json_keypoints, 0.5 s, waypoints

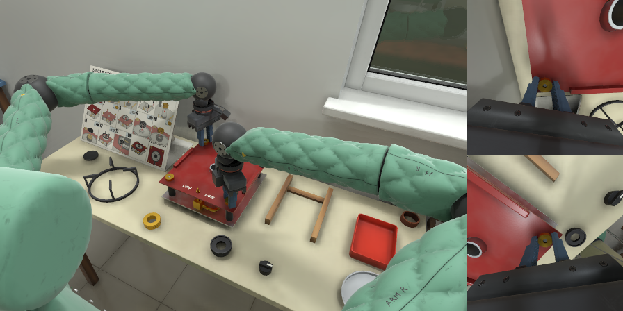R 563 95 101, 0 0 -100, -46 -89 -1, 27. L 721 345 100, 0 0 -100, -100 5 0, 26. Base. Camera 121 -279 731, 60 49 -63, 64 -76 2
{"right": {"points": [562.8, 94.0, 221.3, 573.8, 115.3, 101.5, 552.4, 73.9, 101.2]}, "left": {"points": [721.8, 345.5, 220.0, 698.1, 346.2, 100.1, 744.3, 343.8, 99.9]}, "base": [0.0, 0.0, 0.000]}

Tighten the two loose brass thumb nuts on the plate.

{"right": {"points": [562.4, 93.6, 221.2, 584.3, 115.6, 101.2, 540.4, 72.4, 101.1]}, "left": {"points": [722.4, 345.4, 220.2, 714.6, 361.9, 100.2, 728.9, 328.6, 100.2]}, "base": [0.0, 0.1, 0.000]}
